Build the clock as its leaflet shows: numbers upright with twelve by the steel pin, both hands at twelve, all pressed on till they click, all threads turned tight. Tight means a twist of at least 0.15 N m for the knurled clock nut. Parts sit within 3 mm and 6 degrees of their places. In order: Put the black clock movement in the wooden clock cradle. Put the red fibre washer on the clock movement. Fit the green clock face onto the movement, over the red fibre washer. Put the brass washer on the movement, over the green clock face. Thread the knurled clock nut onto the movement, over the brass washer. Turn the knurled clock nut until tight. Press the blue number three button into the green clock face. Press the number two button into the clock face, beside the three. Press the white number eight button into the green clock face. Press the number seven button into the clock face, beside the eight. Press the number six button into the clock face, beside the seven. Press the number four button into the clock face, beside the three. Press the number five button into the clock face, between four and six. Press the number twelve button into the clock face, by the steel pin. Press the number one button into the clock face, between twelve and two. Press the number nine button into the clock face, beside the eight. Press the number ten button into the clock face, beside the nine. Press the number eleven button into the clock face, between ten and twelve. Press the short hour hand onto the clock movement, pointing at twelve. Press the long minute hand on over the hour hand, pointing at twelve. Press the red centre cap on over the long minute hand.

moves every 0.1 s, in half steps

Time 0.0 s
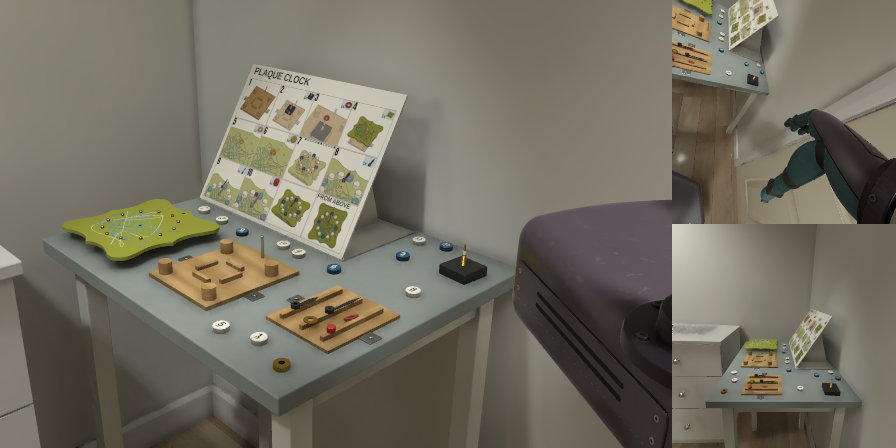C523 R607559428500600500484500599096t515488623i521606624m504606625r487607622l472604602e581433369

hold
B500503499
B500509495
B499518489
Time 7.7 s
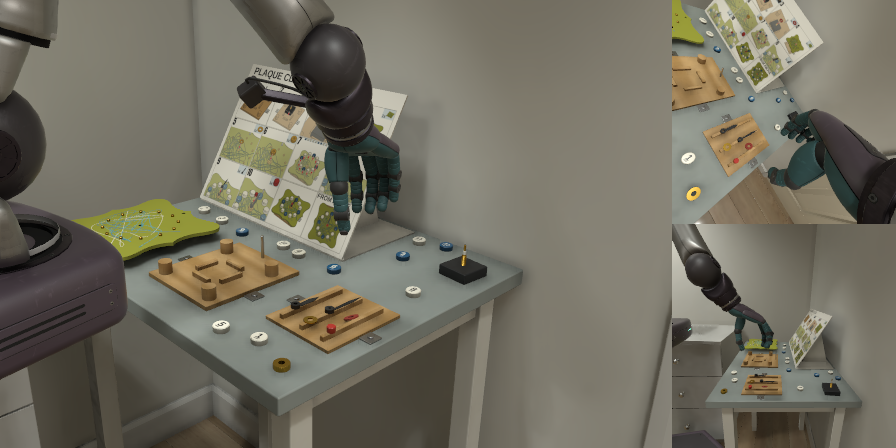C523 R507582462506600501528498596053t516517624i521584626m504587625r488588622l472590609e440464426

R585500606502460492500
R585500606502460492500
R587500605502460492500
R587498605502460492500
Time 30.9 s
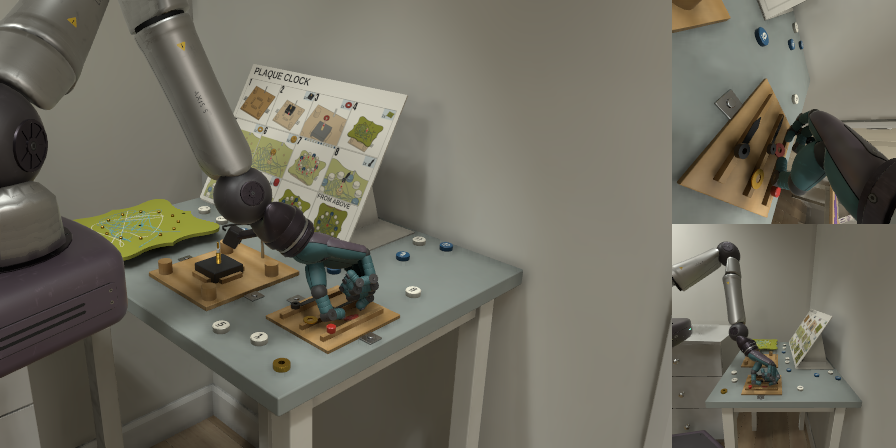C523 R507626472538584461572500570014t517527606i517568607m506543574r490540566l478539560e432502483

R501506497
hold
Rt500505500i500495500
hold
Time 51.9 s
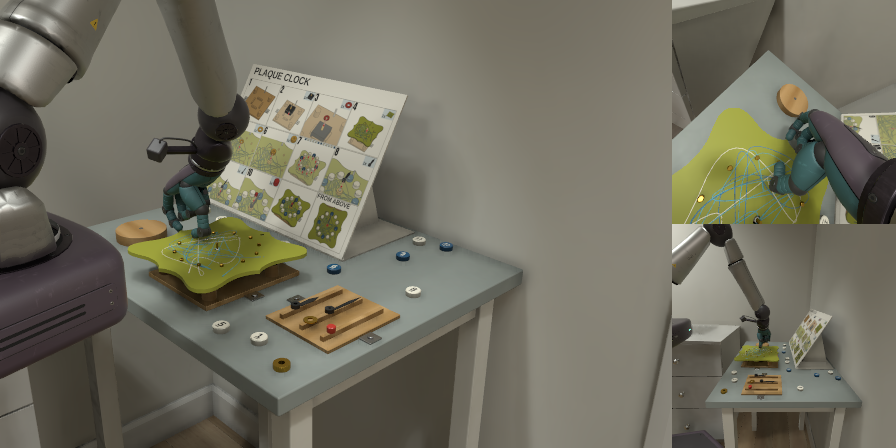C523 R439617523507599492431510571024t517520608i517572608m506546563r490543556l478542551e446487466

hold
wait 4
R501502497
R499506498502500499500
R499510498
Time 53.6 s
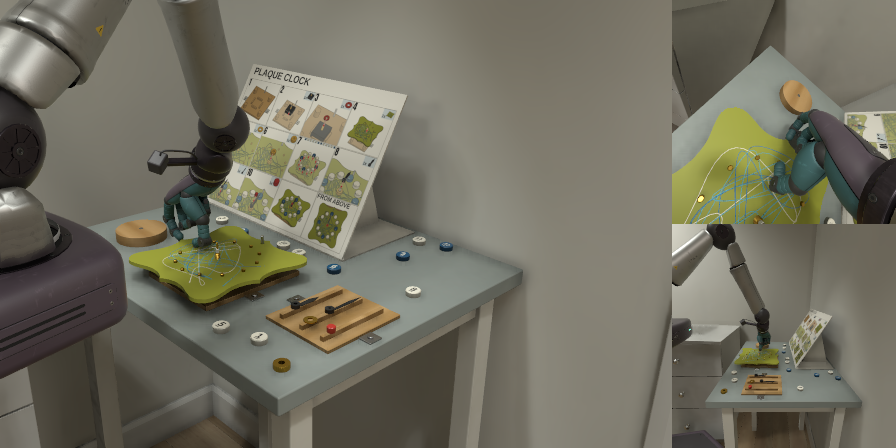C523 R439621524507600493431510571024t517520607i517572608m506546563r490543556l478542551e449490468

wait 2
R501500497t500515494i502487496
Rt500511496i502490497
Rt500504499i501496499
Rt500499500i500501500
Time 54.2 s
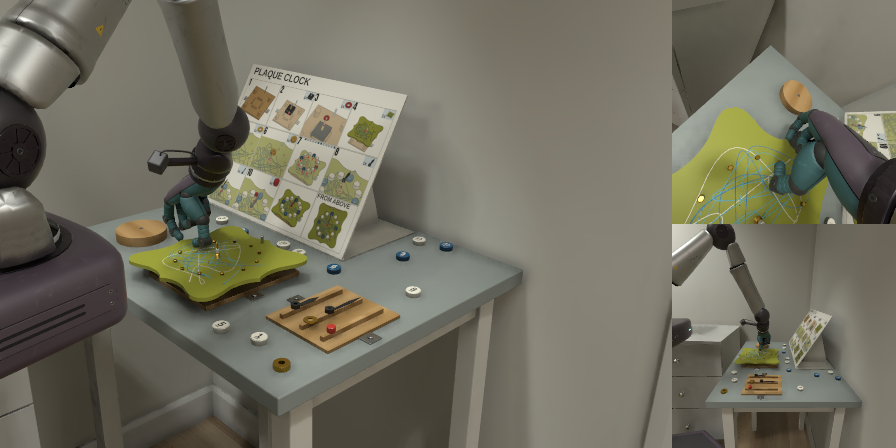C523 R439621524507600493431510571024t517520607i517572608m506546563r490543556l478542551e449490468

Rt499496500i499503500
Rt498495500i499506500
R501498497t499496500i499507499m500499505r500498504l501498504
Ri499504500m500498507r500499504l500499503
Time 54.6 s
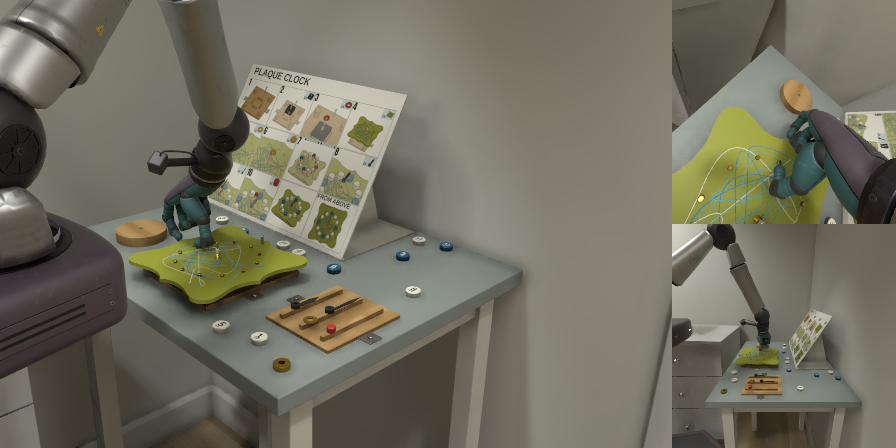C523 R439621523507599493431510571030t515516607i516576608m506545563r490543556l478542551e448490468

Rt501500500i500501500m500498507r500498507l501498506
R499496498m500500506l500499503
R499488498m500500504r500499505l500500503
R503476496500502500500m500500503r500500502l501500502
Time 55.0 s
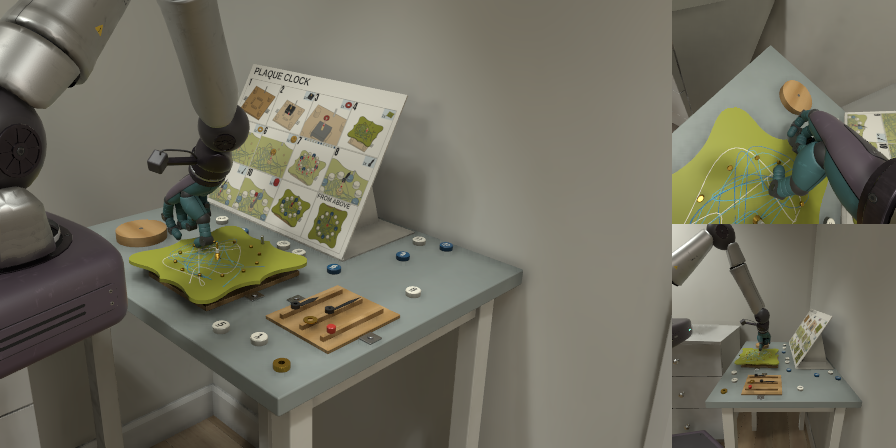C523 R439621524507599493431510571031t516515607i516579608m506544573r490540564l478539557e448490468

R509460488501508502500r500500502l501500502
R522446477503514501500t500504499i501494500l501500502
R545446453504522503500t501512499i501488500
R566454432504528503500i501489500l500500501
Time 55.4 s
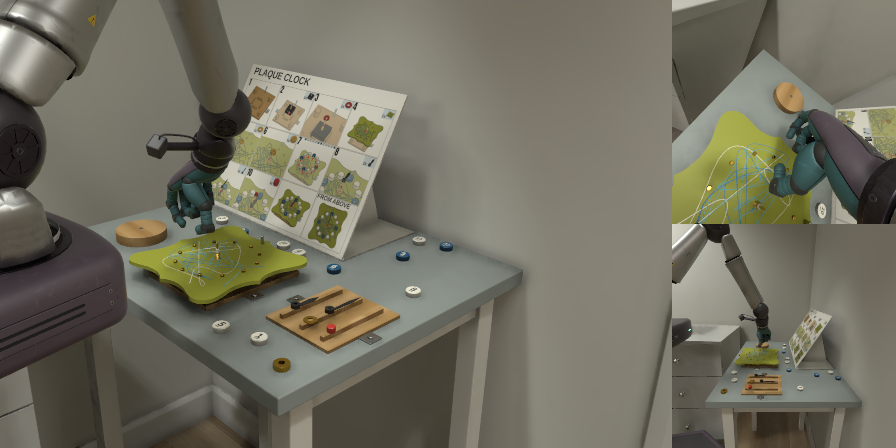C523 R442613521506600493436509576023t516520607i517573608m506543574r490540566l479539559e447484462

R581472415504530503500t500501499i500499499
R588486407504530503500t500503499i501497498m500500498r500501498l500500498
R592494402503530501500t500498500i500498500m500500501r501500500l501500500e550482432
R594498401503528501500t500502501m500500501e548488433
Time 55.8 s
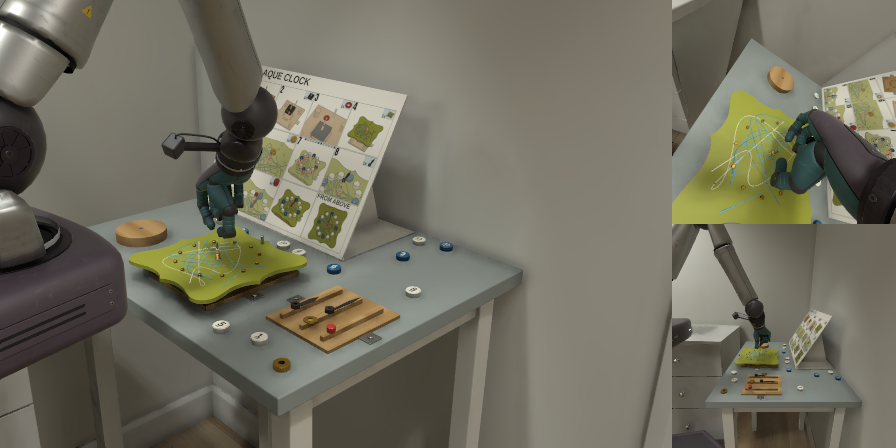C523 R456610506504600495450506586015t517525606i517567607m506543573r490540565l479539559e453479451

R594500401503528501500t500501500i500498500m500500501r500500501l500500501e543490438
R592500402504526503500t501508498i501493497m500500497r499500498l500500498
R592500402505528502500t500501499i500498499m500501500r499500500l500499500
R591500403505528502500t500500501i499502501m500500501l500500501
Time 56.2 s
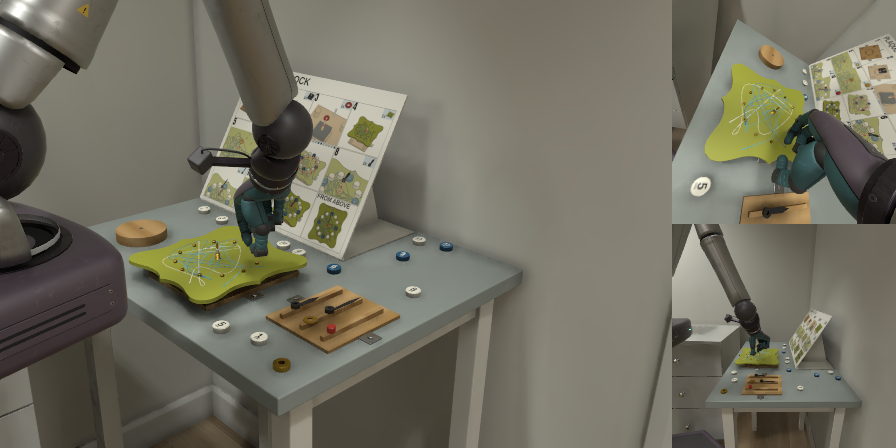C523 R469610492502600496462504592009t517529605i518563606m506543572r490540565l479539558e460477440

R590504406503528501500i499504502r500500501
R585508410503528501500m500500501
R573520421503528501500
R562530434503526501500e548524467
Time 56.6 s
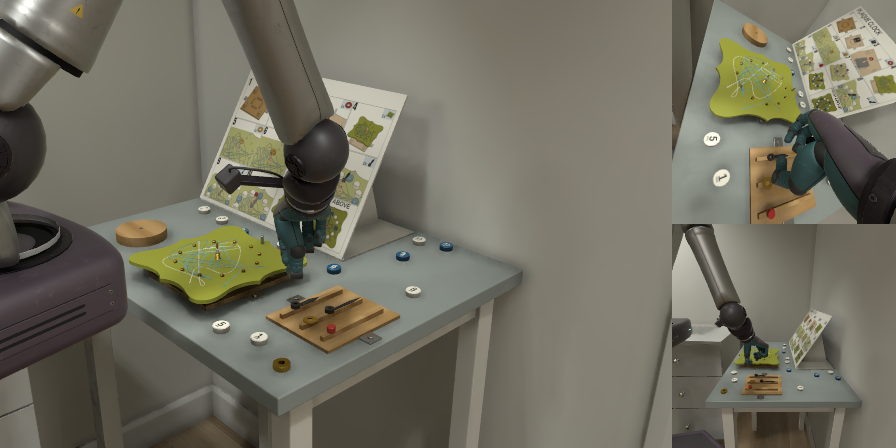C523 R486611476501600499480502598012t517528607i517566608m506543574r490540566l478539560e466478433

R542540452503522501500
R528544469503516501500
R513538482501512502500
R506528490
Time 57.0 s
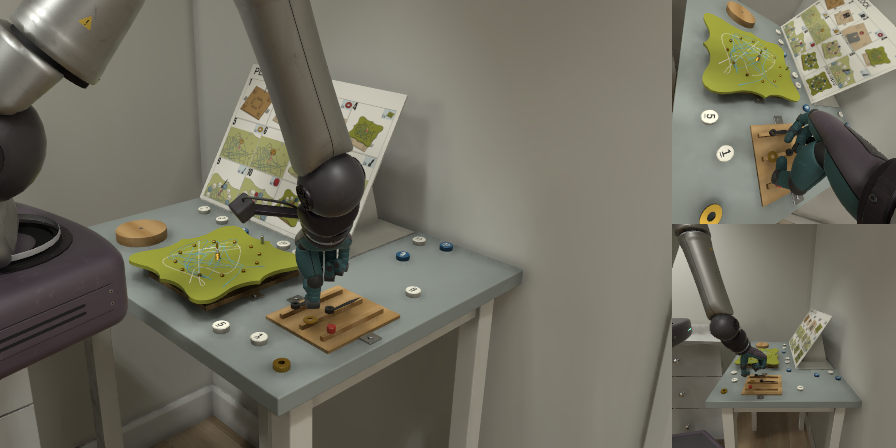C523 R492618469500600500490500600012t517528607i517567608m506543574r490540566l478539560e474483430

R501516497500504500500
hold
hold
hold
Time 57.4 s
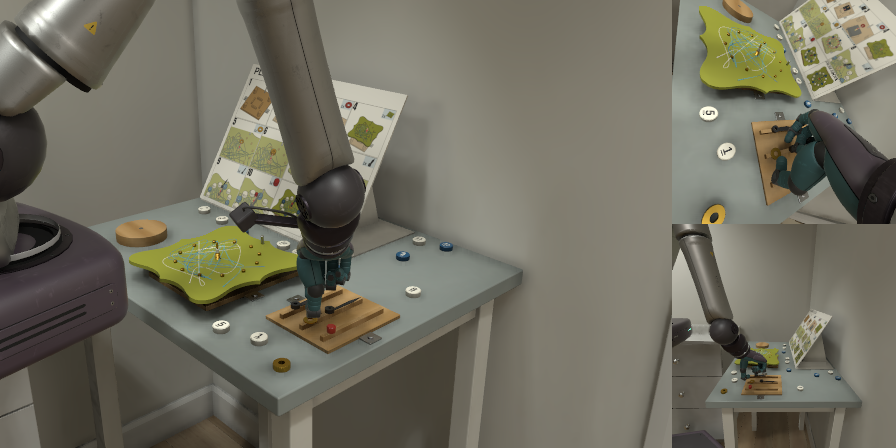C523 R492620469499600500492500600012t517528607i517567608m506543574r490540566l478539560e475485430

hold
R499498498
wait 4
R499508498
R499516498
R499524498
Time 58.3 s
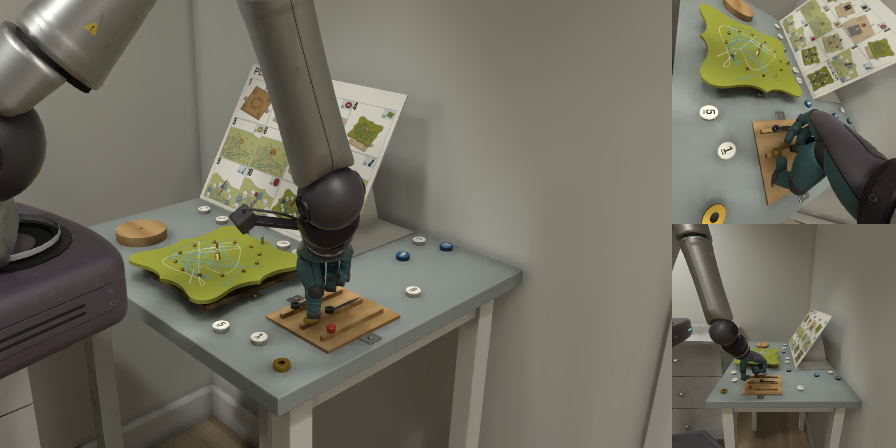C523 R492621469500600500492500600012t517528607i517567608m506543574r490540566l478539560e476486430

R500526500
R500524500
R499520498
hold
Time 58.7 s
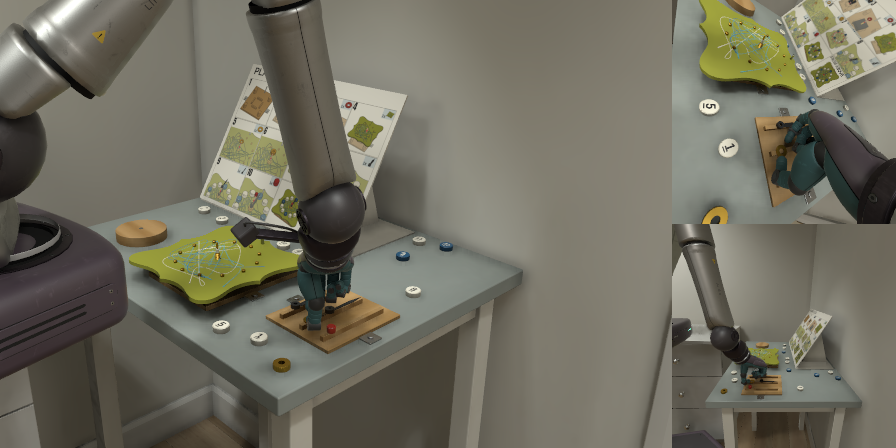C523 R492626469499600500492500600012t517528607i517567608m506543574r490540566l478539560e479489431

hold
hold
Rt501505500i501495500
hold
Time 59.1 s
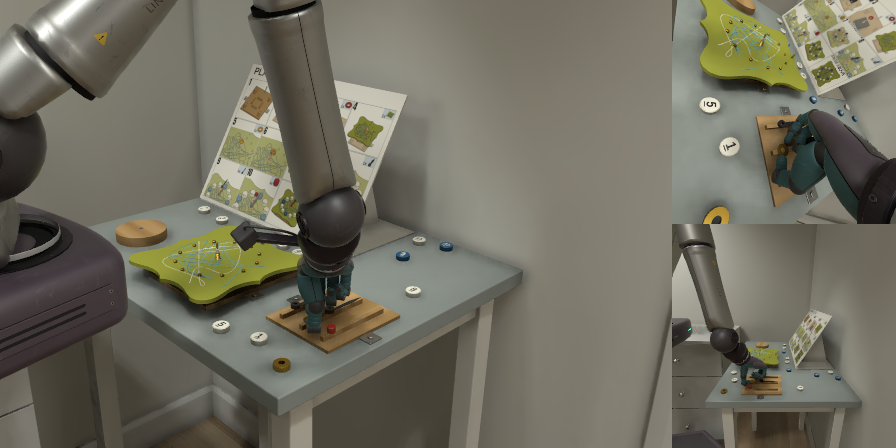C523 R492626469499600500492500600011t517529607i517566608m506543574r490540566l478539560e480490431

Ri500495500
Ri500495500
Rt500498499i500498499
Rt500501498i501497498m500500497r500501498l500500498
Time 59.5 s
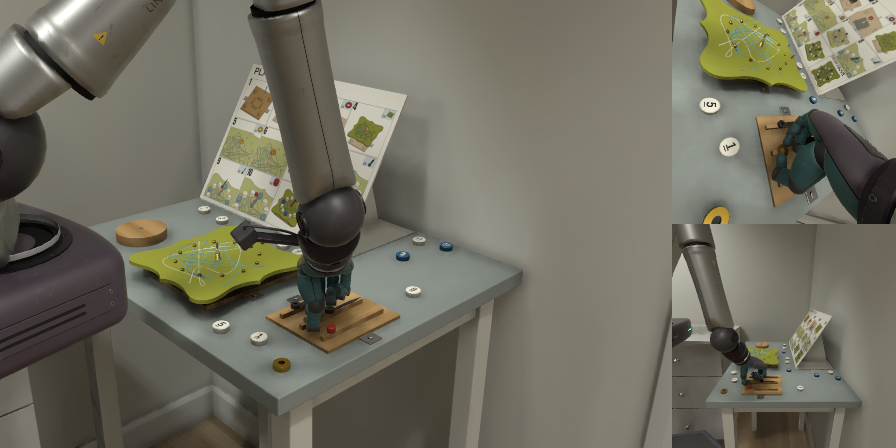C523 R492626469499600500492500600007t518531607i518561608m506543574r490540566l478539560e480490430

Rr500500497l501500497
Rt500504499i500497499m500500497r500500497
Ri501496499m500500497r500500497l501501497
Rm500500497r500500497
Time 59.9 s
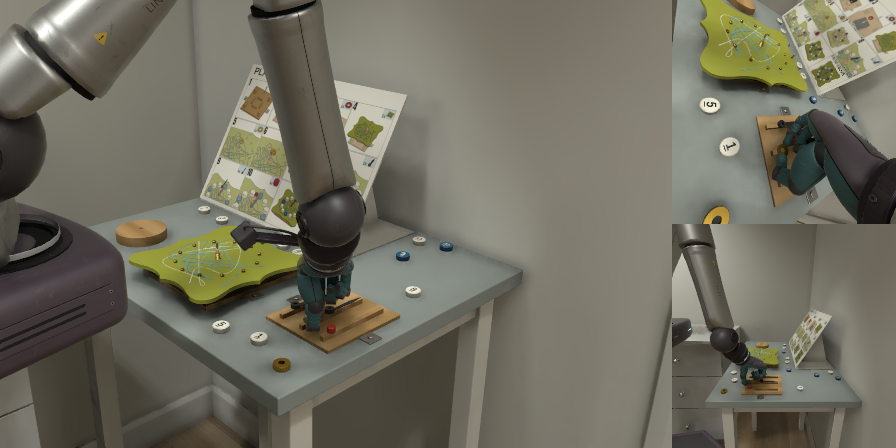C523 R492626469499600500492500600006t518531607i518561608m506543570r490540562l479540556e480490430

Rt500504498i501495498m500500497r500500497l500500498
Rm500500497r500500497l500500498
hold
Rt500503498m500500497r500501498l500501498
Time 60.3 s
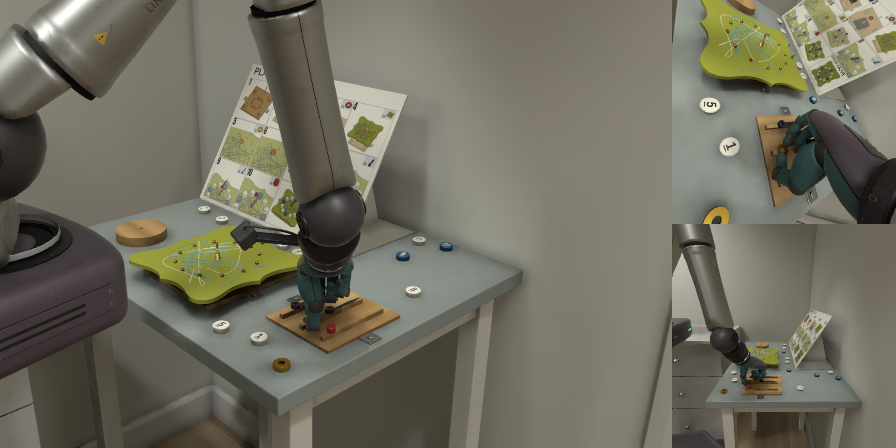C523 R492626469499600500492500600006t518531607i518561608m506544566r490540559l479540554e480490431

hold
R498502501
Rm500501499r500502499
hold
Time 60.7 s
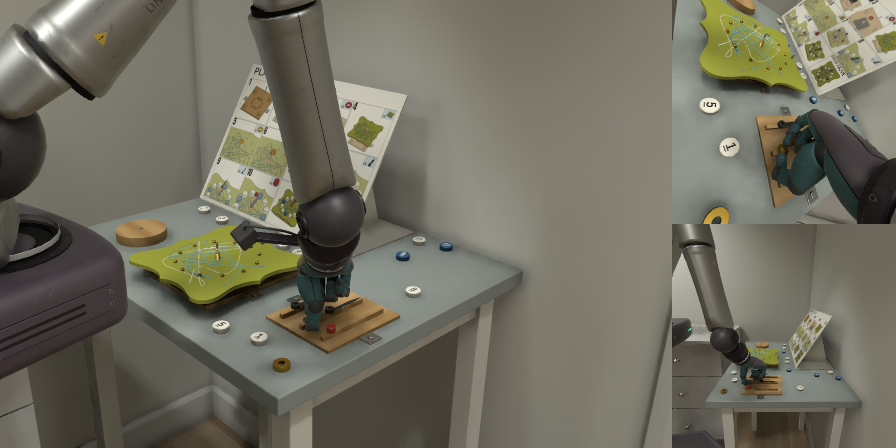C523 R492626469499600500492500600006t518531606i518561608m506544564r490542557l478541552e480490431

hold
R497492499
R497482499
R496464500501494497500
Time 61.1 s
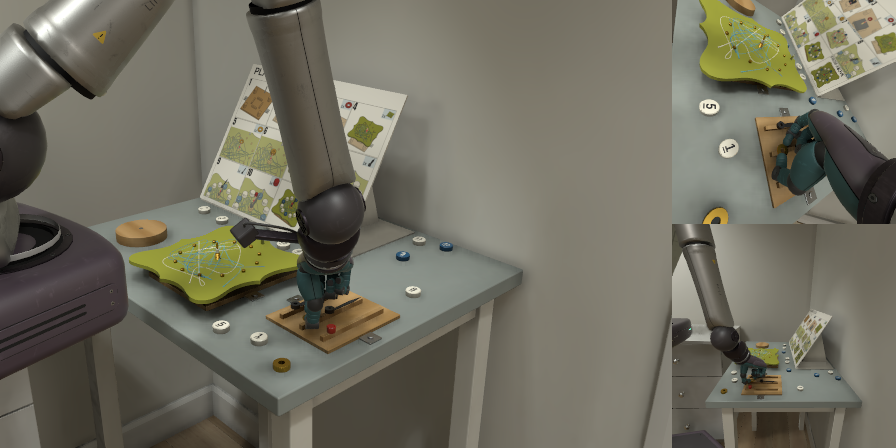C523 R492625469499600500492500600006t518531606i518561608m506544564r490543557l478541552e479489431

R493448504501488497500
R480432518500478500500
R463424536500472500500
R439434560500466500500
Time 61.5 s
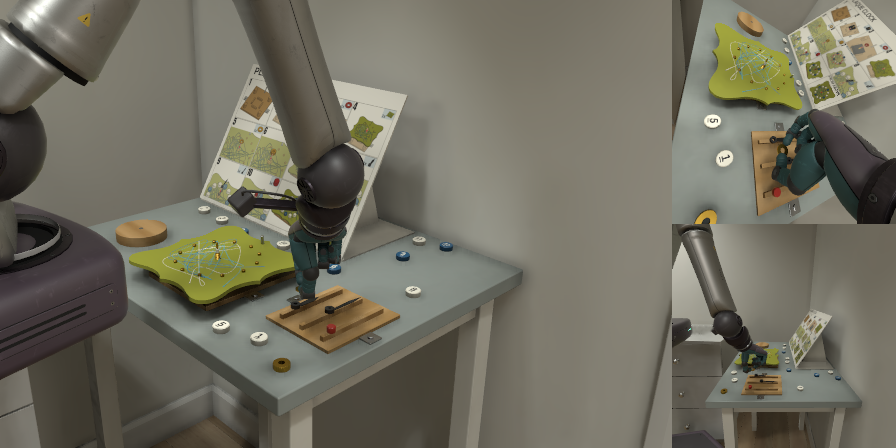C523 R488614473500600500480500598006t518532606i518561608m506544564r490543557l478541552e471482432

R420452580500464500500
R408474591499464503500e460488540
R404488595498466501500e469498544
R404496595500468500500
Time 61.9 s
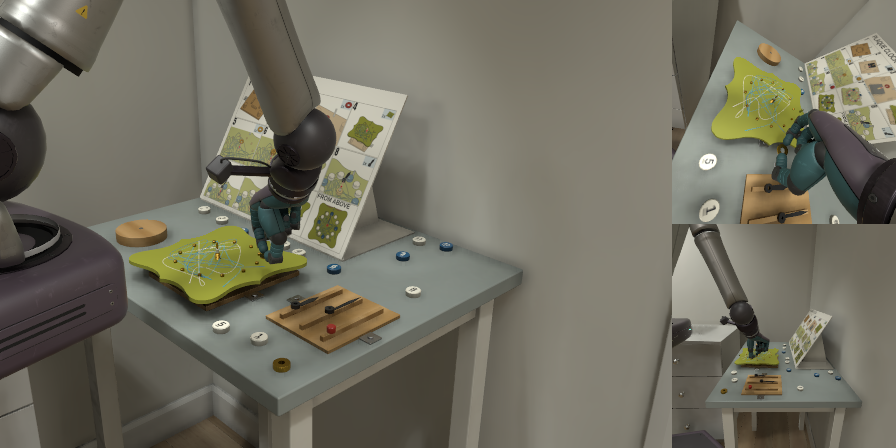C523 R476610486500600500462500593006t518532606i518561608m506544564r490543557l478541552e463478438

R407498592500470500500
R415498583501472502500
R426500572501476502500
R439498560501480502500
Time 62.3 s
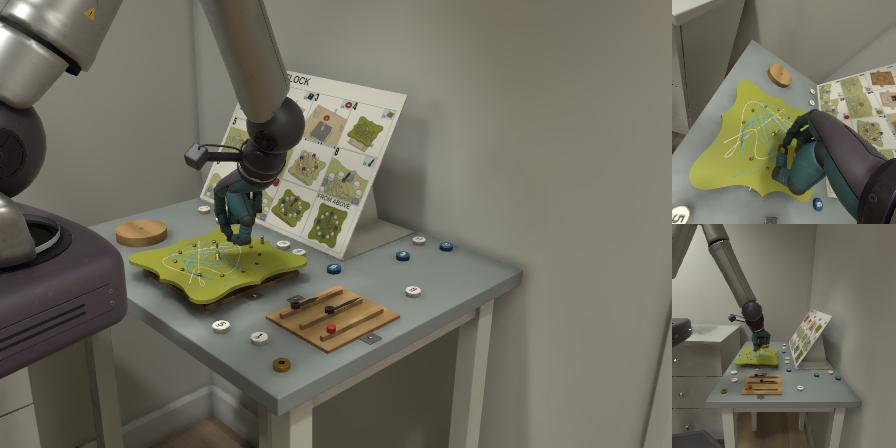C523 R460610502500600499446500584006t518532606i518561608m506544564r490543557l478541552e458479446

R450498550500484500500
R463498536502488499500
R474500523502492499500
hold
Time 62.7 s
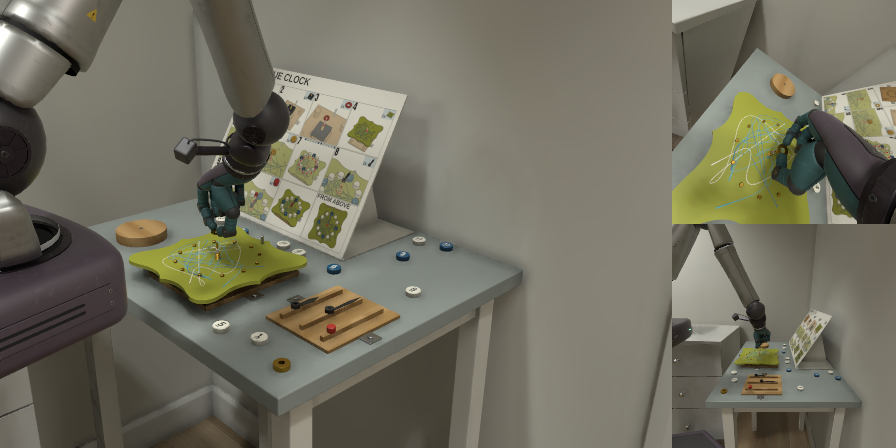C523 R454610508500600500441500581006t518532606i518561608m506544564r490543557l478541552e456480451

R496498505
hold
R499498498
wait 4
R501498497t499503499
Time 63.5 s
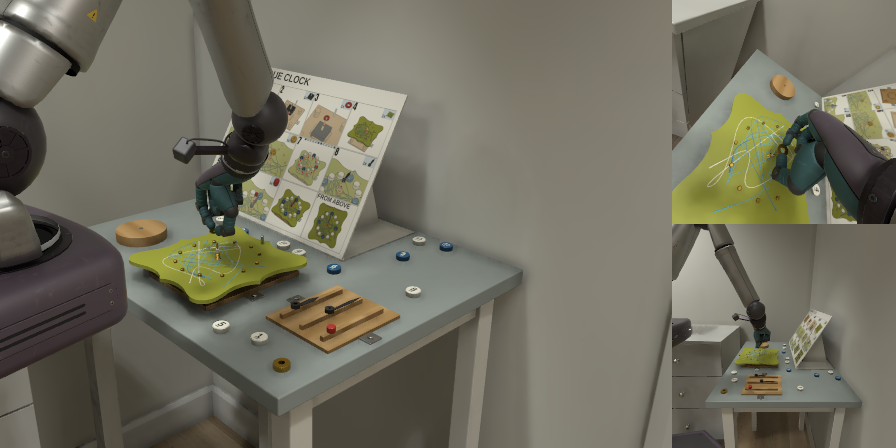C523 R453610509500600500440500580006t518532606i518561608m506544564r490543557l478541552e456480451

hold
hold
R501498497
hold
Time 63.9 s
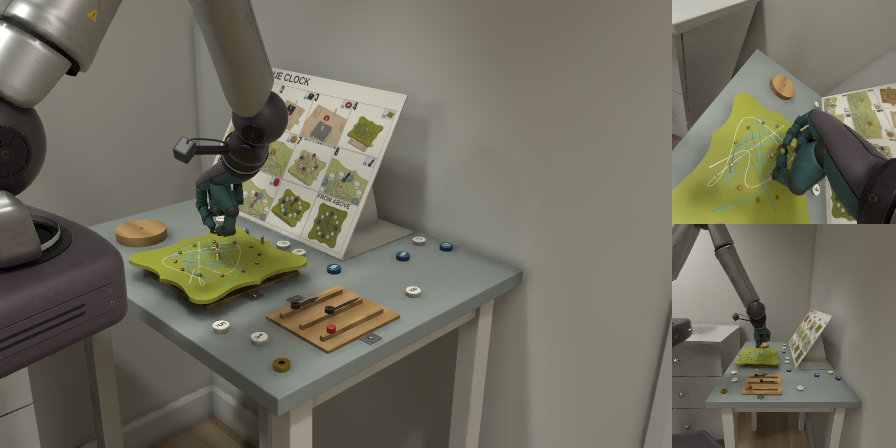C523 R454609509500600500440500580007t518531607i518561608m506544564r490543557l478541552e456480451

hold
R501508497498500501500
R500516500497500499500
R500526500
R500528500497500499500
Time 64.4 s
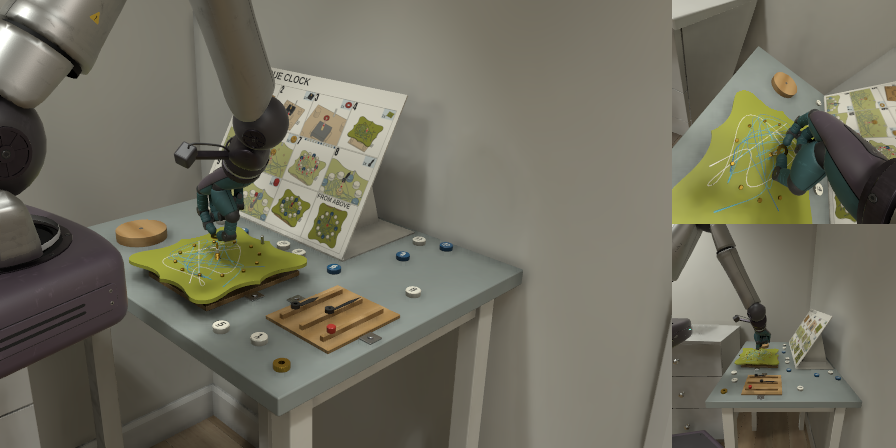C523 R454612509500600499440501580007t518531607i518561608m506544564r490543557l478541552e456482453

R499528498e522522511
R501524497
R501522497
R501522497
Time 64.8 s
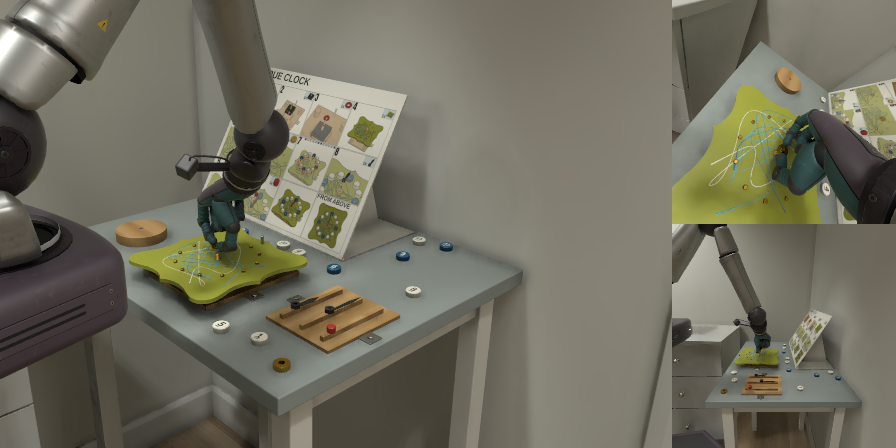C523 R454617509500600498441502580007t518531607i518561608m506544564r490543557l478541552e460485454

R500522500
R499522498
R499520498
R501516497
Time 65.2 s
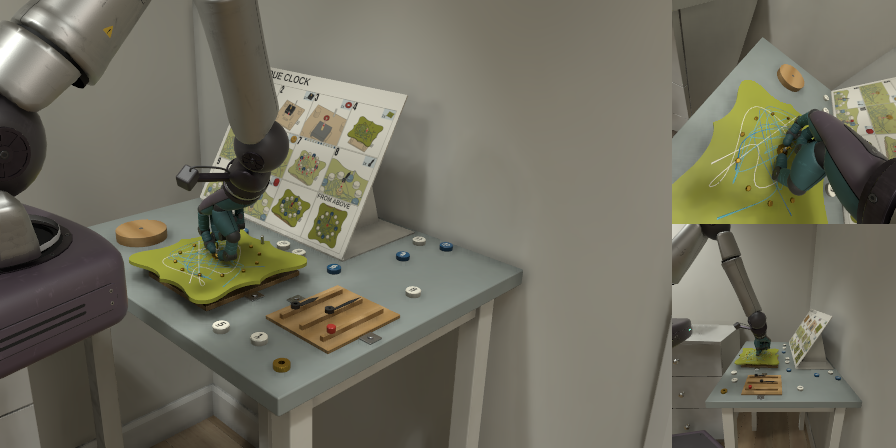C523 R454620509500600498440502580006t518531607i518561608m506544564r490543557l478541552e462488456

R501510497
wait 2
R501502497
R501500497t499502499i500497499
Rt500501500i500499500
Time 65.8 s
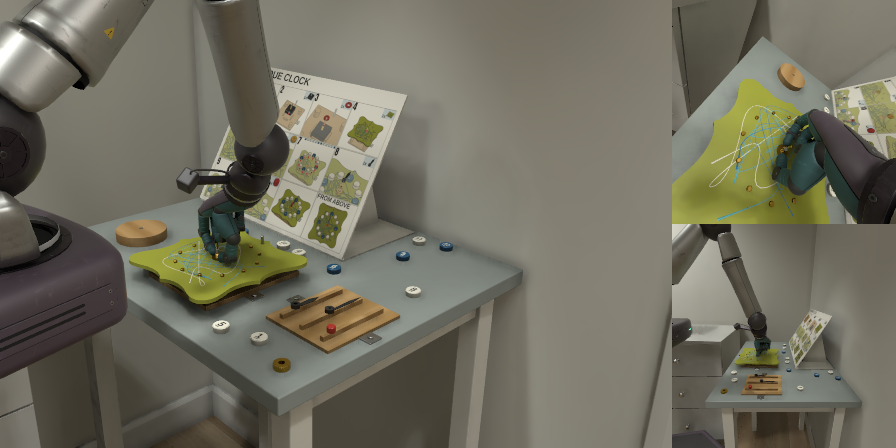C523 R454621509500600498440502580007t518531607i518561608m506544564r490543557l478541552e463489456

Rt500499500i500501500
Rt500496501i500503500
Rt500495500i500505500
Rt500496500
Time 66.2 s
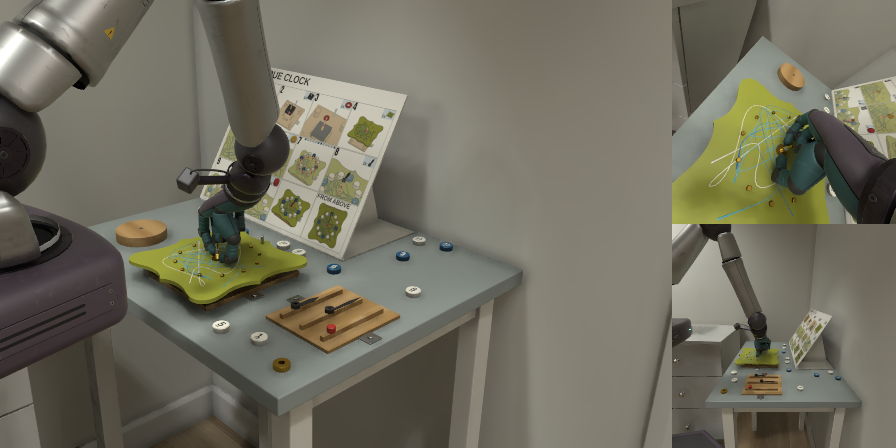C523 R454621509500600498440502580010t518528607i518563607m506544564r490543557l478541552e463489456

hold
R499498498
hold
Ri499501501
Rt500501500
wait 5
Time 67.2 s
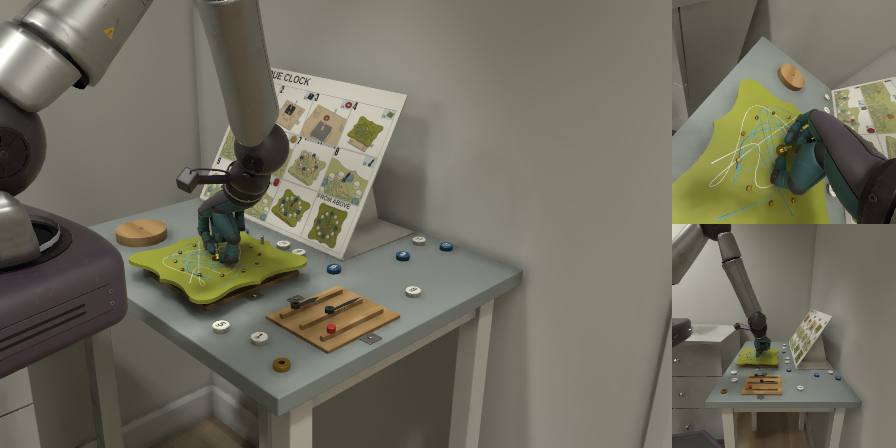C523 R454621509500600498440502580013t518527607i517565608m506544564r490543557l478541552e462488456

R501488497i501500500
R500476496500498500500
R502458492500492500500m500499503r500500502l500500502
R505450484500484500500t499495500i499505500m500499506r500498504l500500503
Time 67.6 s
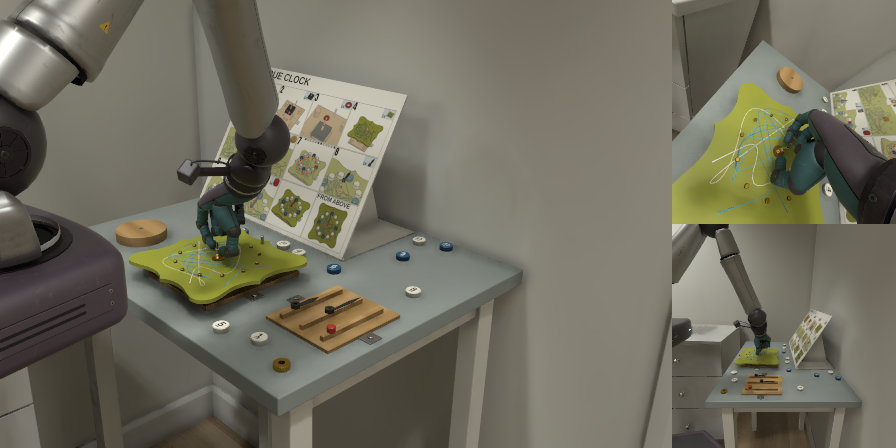C523 R454618508500600498439502580012t518528607i518565608m506544565r490543558l478541553e460486455

R513450470500472500500m500499507r500500504l500499503
R520460453500464500500t499497500m500500506r500498506l500500503
R526474443501456502500m500500504l500500502
R530484434501454502500l500500502
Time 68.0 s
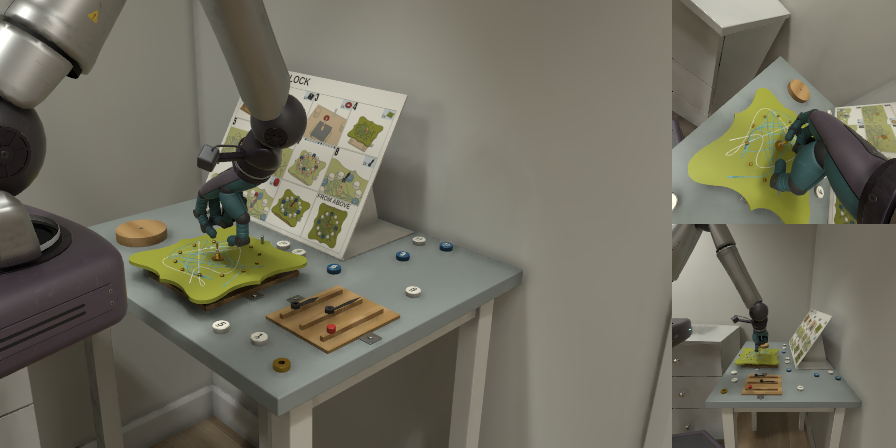C523 R457611502501600498426502567019t517523607i517570608m506543573r490540564l478541557e457482452

R532492428501452502500r500500501e518502483
R535494422500452500500m500500501r500500501l501499502e520502482
R535496417498452501500l501499502e521504484
R537498414498452501500l501499501
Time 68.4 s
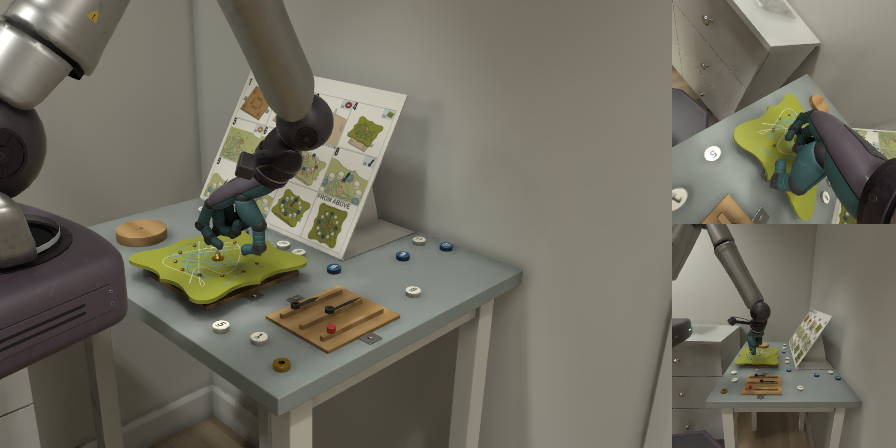C523 R463610489501600499409501541019t517523607i517570608m506543574r490540566l479539559e460482449

R537500414498452501500
R537500414500452500500
R537500414500452500500e505506502
R539500413500452500500e495506516
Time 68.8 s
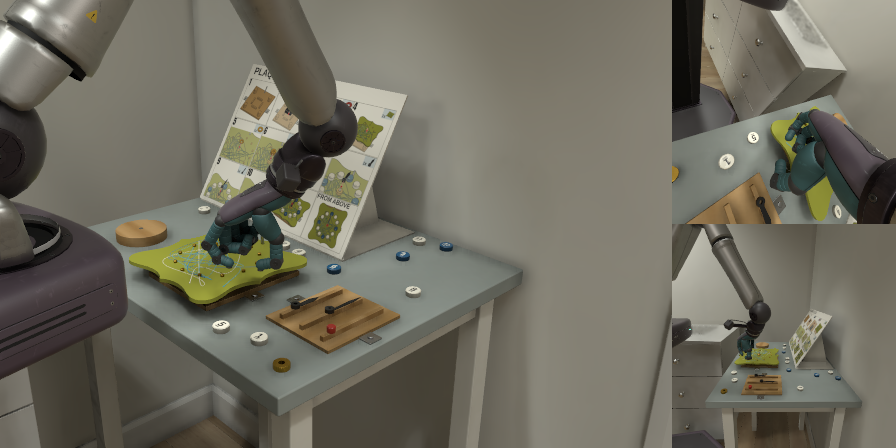C523 R469610474501600500401501514019t517523607i517570608m506543574r490540566l479539559e462482447

R537500414498452501500e486508528
R538500415498452501500e482510535
R536500416498452501500e482512537
R536502419500452500500e481514540
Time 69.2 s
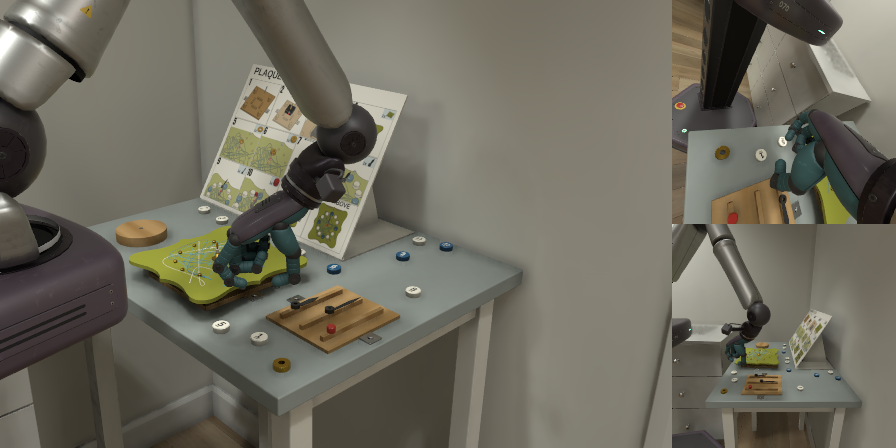C523 R476610460500600500401500487019t517523607i517570608m506543574r490540566l479539559e460483451

R532508425500452500500e484518543
R529516432500452500500e489524542
R525524441500452500500e492530543
R521532447500454500500e494536547
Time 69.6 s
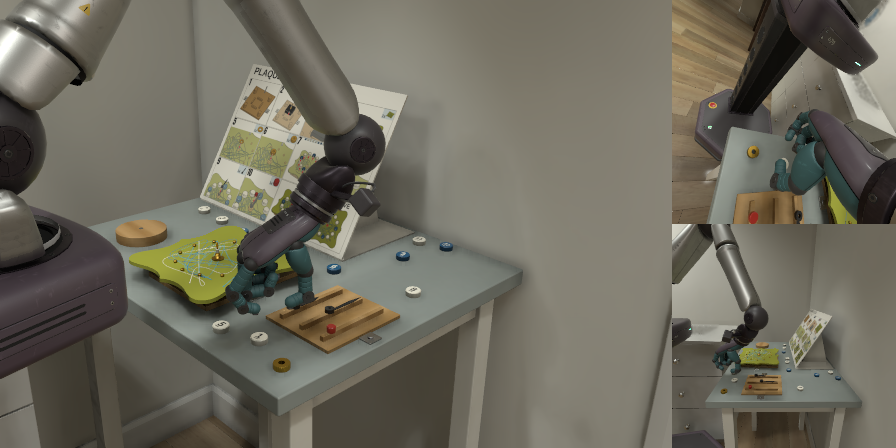C523 R481613449500600500408500460019t517523607i517570608m506543574r490540566l479539559e458487458

R516538459500458500500e491540550
R511542469500464500500e492544552
R507540480500470500500e491542546
R505538488499476498500e492538541
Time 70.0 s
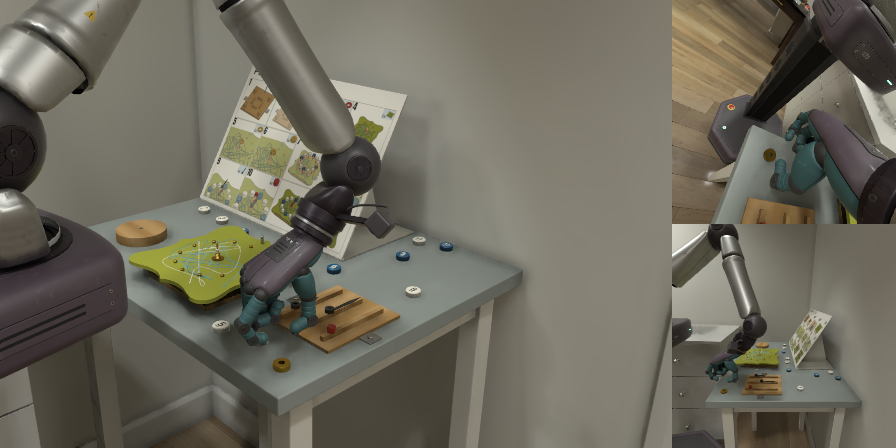C523 R483620445499600501419500442019t517523607i517570608m506543574r490540566l479539559e457493466

R502530495499482498500e490530533
R500522496500488500500e492524527
R499512498500492500500
hold
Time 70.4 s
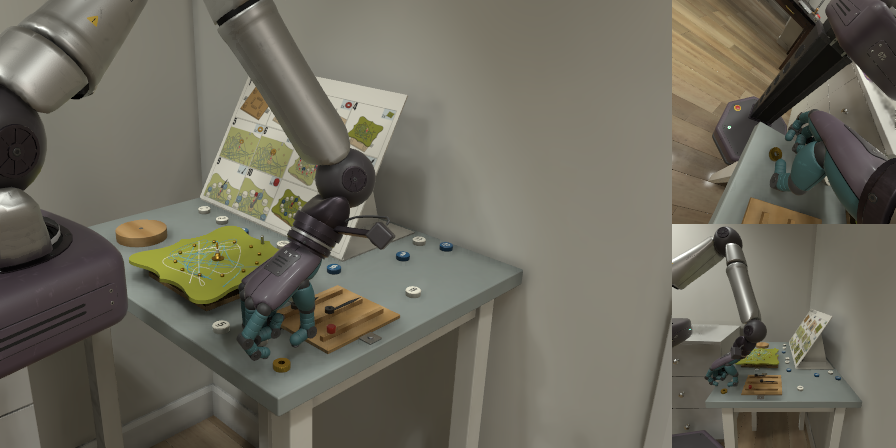C523 R483623444500600500423500436019t517523607i517570608m506543574r490540566l479539559e456498471

hold
R501498497
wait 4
R499500498
hold
hold
hold
R499506498
R499516498e499520514
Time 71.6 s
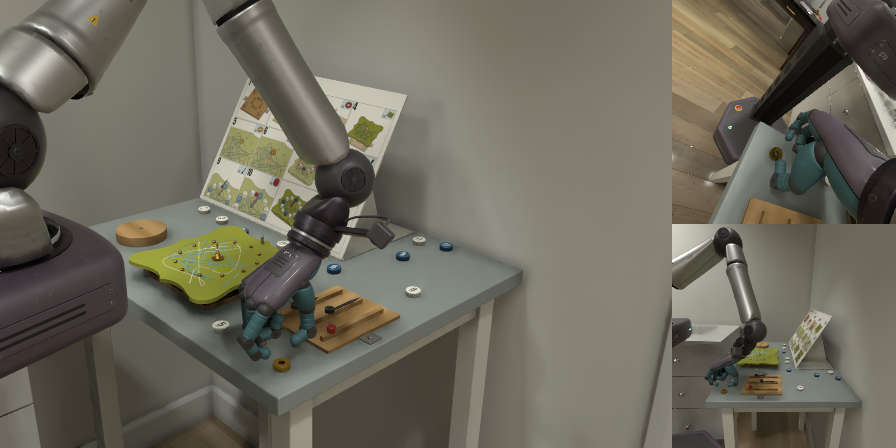C523 R483623444500600500423500436019t517523607i517570608m506543574r490540566l479539559e455498471

R499524498e498530522
R499528498e496536527
R500524500e496530523
R499520498t500505500i500495500e495528521
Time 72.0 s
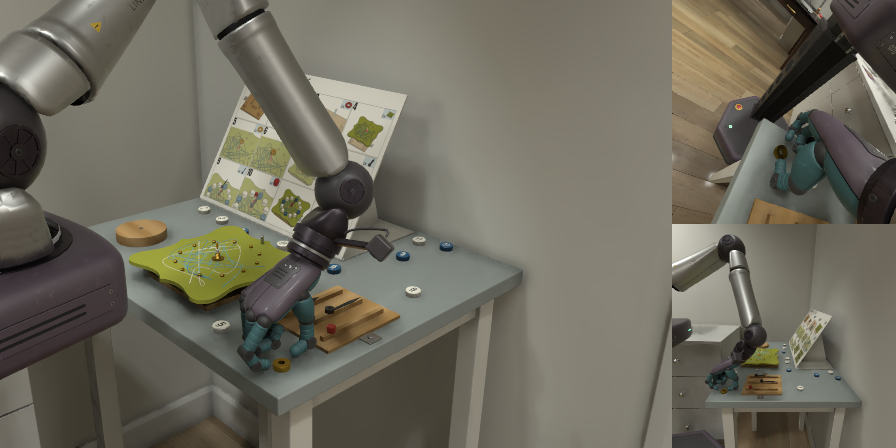C523 R483628444500600500423500436019t517523607i517570608m506543574r490540566l479539559e455503475

R501512497500502500500e493520517
Ri500495500e492516515
Ri501495500
Rt501502500i501495500
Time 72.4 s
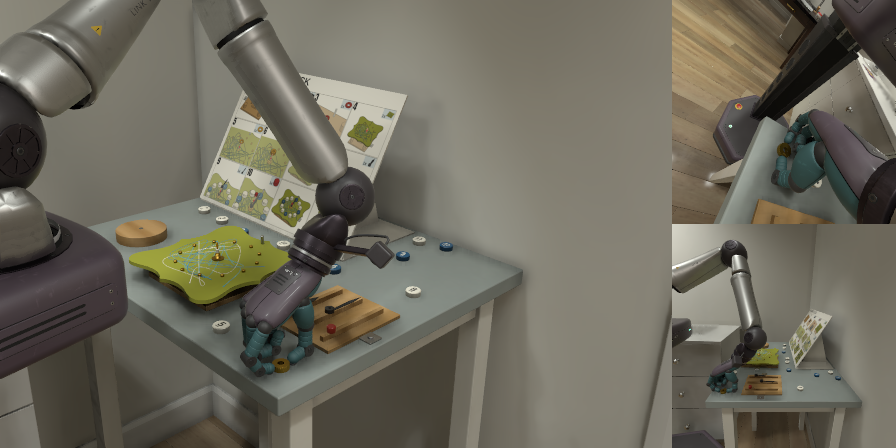C523 R483629444500600500423500437011t517528607i518564608m506543574r490540566l479539559e454506477

Rt500501500i500499500
Rt500500499i500498499
Rt500503497i500496497m500500497r500500498l500500498
Rt501505497i501494497r500500497
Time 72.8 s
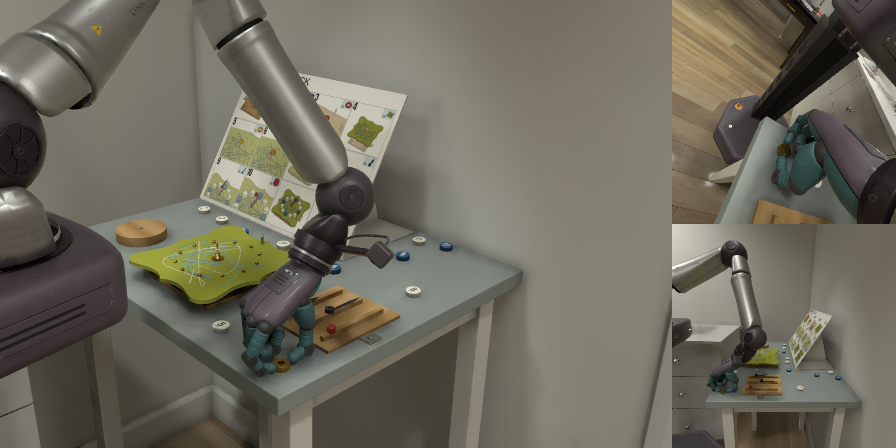C523 R483629444500600500423500437010t517528606i518563608m506543573r490540566l479539559e454506477

R499494498m500500497r500500497l501500497
R499486498t500505498i501493497m500500497r500500497e487496505
R499474498500496500500t499503499i501494498m500500497r500500497l501501498e472494511
R500466500500488500500t499501500i501496499m500500497r500500497l500500498e455494518
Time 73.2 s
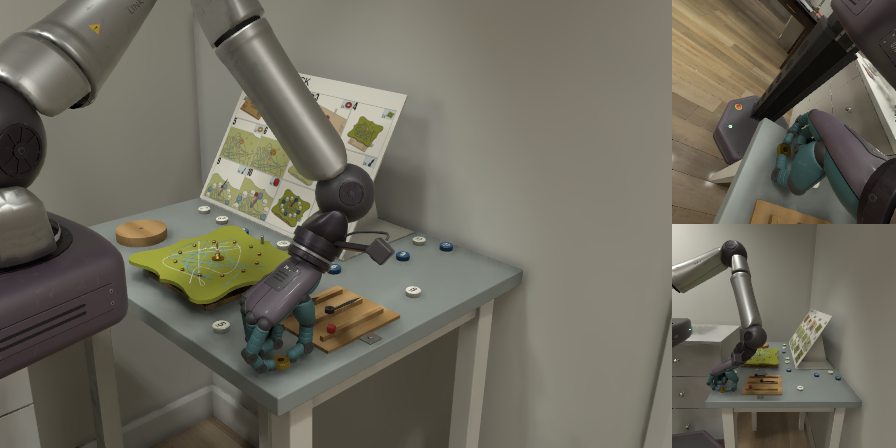C523 R483628444500600500423500436008t518530606i518563608m506543569r490540562l479539556e452505478

R497456504500478500500m500500497r500501498l500500498e441492521
R497448506500468500500m500501498l500501499e426486522
R493442513500462500500e410486524
R490440519500456500500e395492525
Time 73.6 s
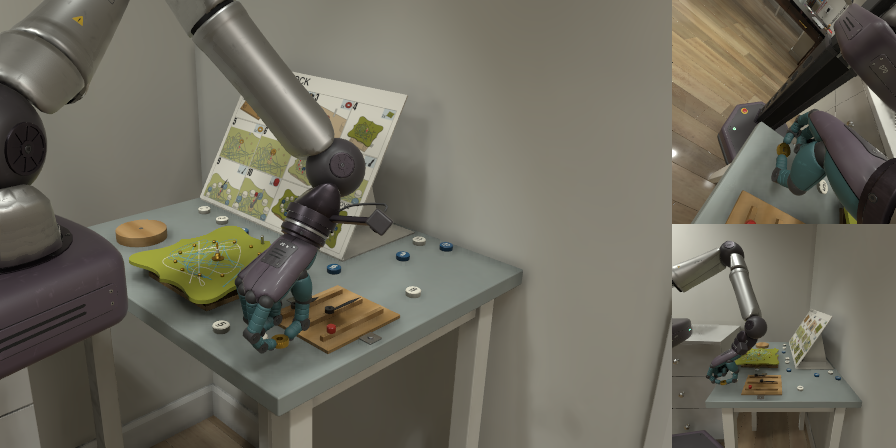C523 R482620445500600500434500425009t518530607i518563609m506544566r491541560l479540554e441503481

R484446529500452500500e385502526
R480452538500450500500e379510525
R476462547500450500500e378520523
R473472556500452500500e385520515
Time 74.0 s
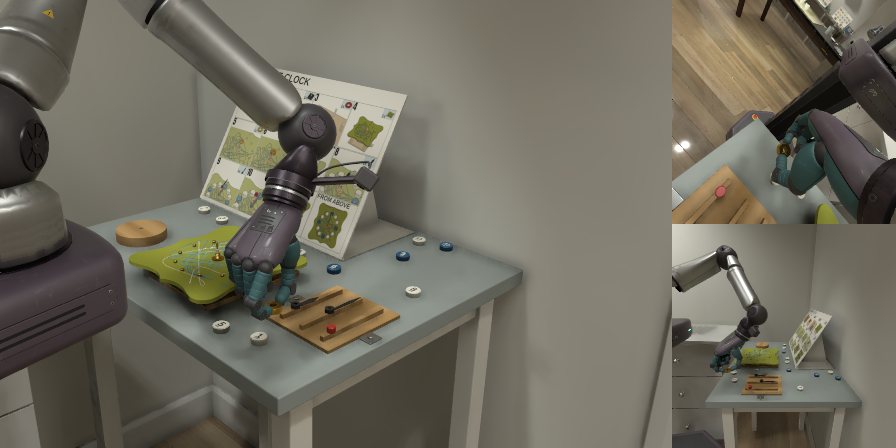C523 R480612450500600500454500411009t518530607i518563609m506544566r491541560l479541554e421504485

R468482563500452500500e388526511
R466490571500450500500e396520502
R464496576500450500500e399524498
R463498579500450500500e403528494
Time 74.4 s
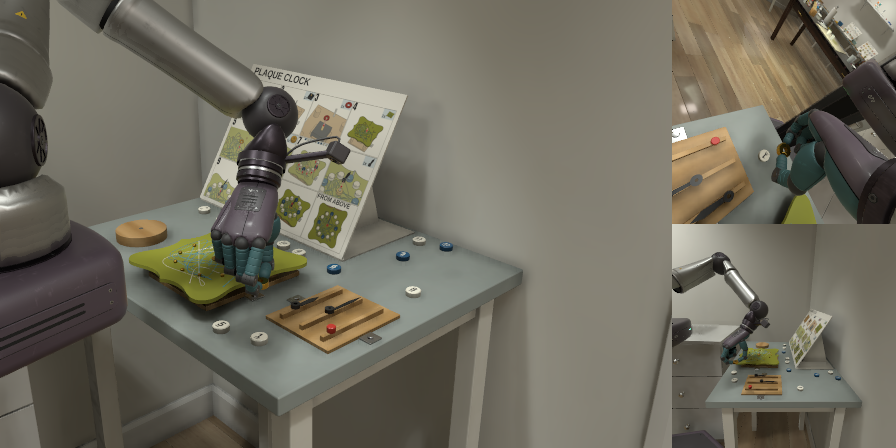C523 R475609461500600500481500402009t518530607i518563609m506544566r491541560l479541554e403507486

R463500579500452500500e410526490
R462500580500452500500e411530487
R462500580500452500500e416530484
R462500580500450500500e423524480
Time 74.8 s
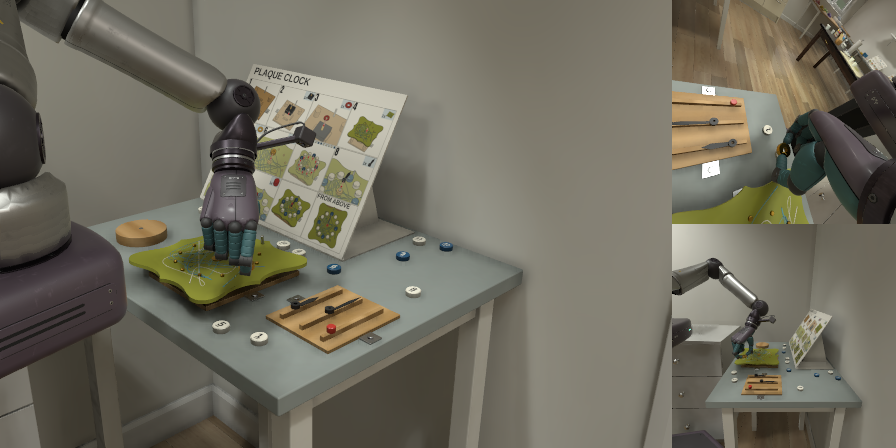C523 R468609477500600499512499401009t518530607i518563609m506544566r491541560l479541554e388512485

R461500578502450499500e429522477
R463498579502450499500e431528478
R462498577500452500500e438526479
R462498577500452500500e438536479
